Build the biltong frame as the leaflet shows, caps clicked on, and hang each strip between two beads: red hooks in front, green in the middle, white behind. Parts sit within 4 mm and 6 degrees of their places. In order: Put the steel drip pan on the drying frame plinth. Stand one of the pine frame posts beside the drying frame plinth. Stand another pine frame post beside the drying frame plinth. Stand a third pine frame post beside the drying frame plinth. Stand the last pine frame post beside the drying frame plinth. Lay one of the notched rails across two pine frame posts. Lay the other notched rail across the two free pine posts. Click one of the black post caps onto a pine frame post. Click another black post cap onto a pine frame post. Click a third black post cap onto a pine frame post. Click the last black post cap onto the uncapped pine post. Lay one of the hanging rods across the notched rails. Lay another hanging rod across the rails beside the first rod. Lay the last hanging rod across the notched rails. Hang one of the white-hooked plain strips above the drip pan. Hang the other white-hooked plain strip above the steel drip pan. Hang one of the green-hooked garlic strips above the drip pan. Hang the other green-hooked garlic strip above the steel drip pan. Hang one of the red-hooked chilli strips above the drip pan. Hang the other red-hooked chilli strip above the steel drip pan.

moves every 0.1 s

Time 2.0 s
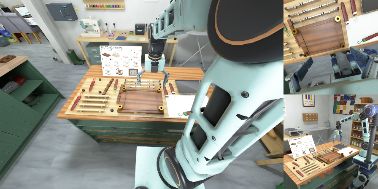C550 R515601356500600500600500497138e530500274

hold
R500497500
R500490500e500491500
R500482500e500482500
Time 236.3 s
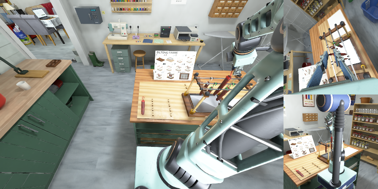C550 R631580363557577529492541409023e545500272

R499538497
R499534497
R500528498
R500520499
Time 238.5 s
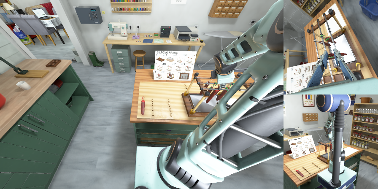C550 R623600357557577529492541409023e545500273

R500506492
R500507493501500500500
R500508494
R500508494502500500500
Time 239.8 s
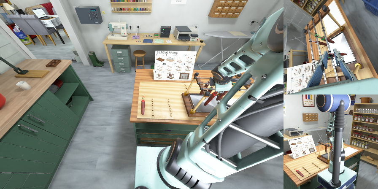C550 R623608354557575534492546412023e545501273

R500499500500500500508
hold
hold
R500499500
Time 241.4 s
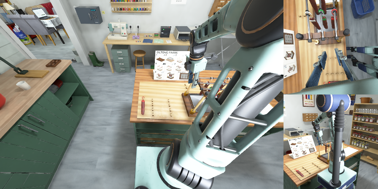C550 R578606364525597499518494402036e545503283

R449534514490482512500e512512530
R452536514493482511503
R454537514495483510500
R453538514497483509500
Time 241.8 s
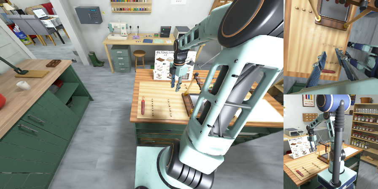C550 R559620370513599493542489410039e549509297

R453539514499484507500
R454538515501485506500
R455537516501486505500
R454537516501486504500
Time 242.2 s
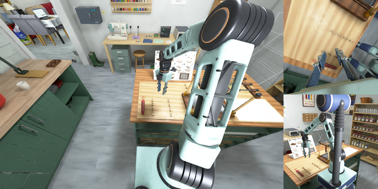C550 R538637376505600494563492423039e548517309

R454537516502487504500
R454536517503488503500e491524528
R453534519503489503500
R456531517502490502500
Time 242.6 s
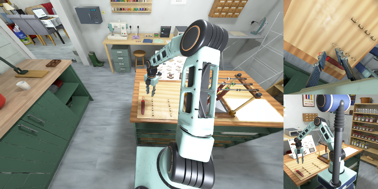C550 R515654384501600497578497437039e543528322

R462527515502492502500
R470520512503493502500
R481512508502495501500
R490506504502497500500
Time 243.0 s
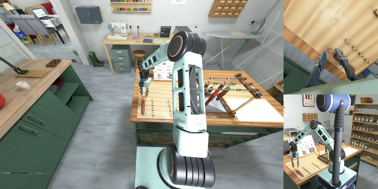C550 R503662389501600499583499445039e537536330

hold
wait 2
R500500500
hold
hold
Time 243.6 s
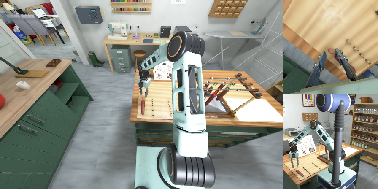C550 R503662389500600500584500445039e536536330

hold
R501503501
R501506502
R501511502
R501514502
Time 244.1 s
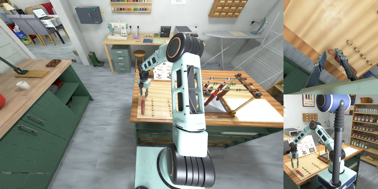C550 R503665389500600500584500445039e536538331

R501515501
R500513500
R500509500
R501505500
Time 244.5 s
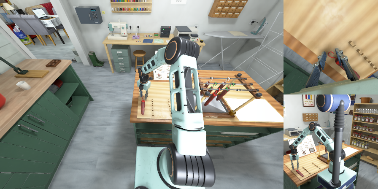C550 R504671390500600500584500445039e535541333

hold
R500501500
hold
R500501500499500500485
hold
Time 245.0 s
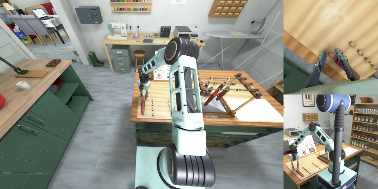C550 R504671390500600500584500445038e535541334

hold
hold
R501501500500500500497
hold
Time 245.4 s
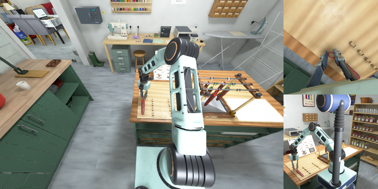C550 R504671390500600500584500445025e535542334

hold
hold
R500496499
R500490499
R498480498
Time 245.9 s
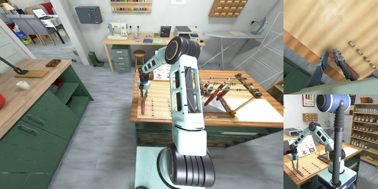C550 R504669389500600500584500445025e536540333

R496472495
R494465492e503479485
R492462488e503476482
R489463485e499476480
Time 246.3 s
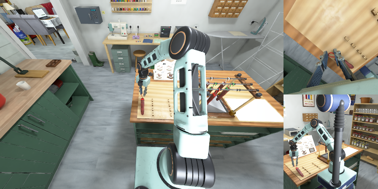C550 R501655386500600500584500445025e536531326

R487465481e497476478
R485468477e496477477
R483470475499500500496e495479477
R483470476e495481477
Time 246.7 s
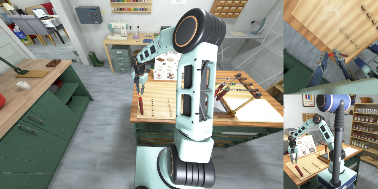C550 R495640376500600500584500445025e535520315

R486469478499501500490e497482477
R497468482499502501500
R509468488500503503500
R524468494500505505500
